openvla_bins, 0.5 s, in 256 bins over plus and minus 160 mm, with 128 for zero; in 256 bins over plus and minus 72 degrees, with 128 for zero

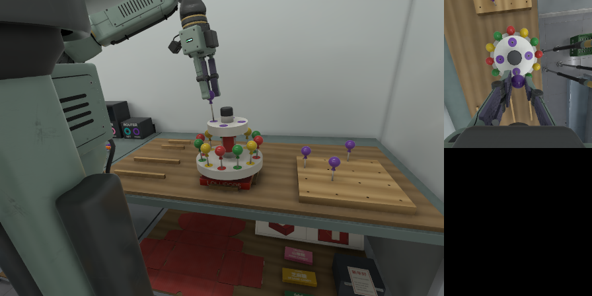R -36 -150 577, 19 95 26, -40 32 -86, 25. Base. Camera 335, -6 -92 -38

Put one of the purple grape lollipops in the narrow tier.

129 137 131 128 128 128 45 128 128 128
